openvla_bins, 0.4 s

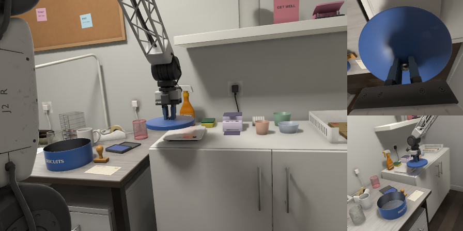R -15 3 984, 8 98 19, 96 -2 -27, 19. Camera 375, -8 -98 -19

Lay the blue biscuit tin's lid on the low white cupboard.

203 124 115 128 128 128 0
